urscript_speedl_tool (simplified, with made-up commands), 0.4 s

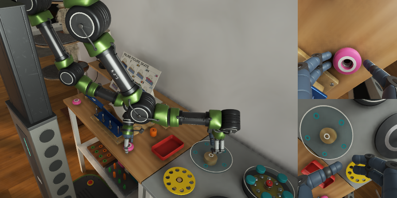R 319 776 755, 0 100 0, 10 0 -100, 18, tips 0 -18 130, 12 17 131, -12 17 130. L -88 938 917, -1 100 -1, -11 -1 -99, 67, tips 0 42 145, 12 -41 147, -12 -41 147. Base. Camera 960, 2 56 83, 100 -3 0

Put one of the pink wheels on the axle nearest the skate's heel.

right: speedl(in_tool([0.000, 0.000, 0.000, 0.00, 0.00, 0.00]), a=5)
right: rq_move(218)
right: set_thumb([0.000, 0.000, 0.000])
right: set_index([0.000, 0.000, 0.000])
right: set_middle([0.000, 0.000, 0.000])
left: speedl(in_tool([0.000, 0.000, 0.000, 0.00, 0.00, 0.00]), a=5)
left: rq_move(164)
left: set_thumb([0.000, -0.034, -0.002])
left: set_index([0.000, 0.028, -0.002])
left: set_middle([0.000, 0.029, -0.002])
set_base([0.000, 0.000, 0.000])
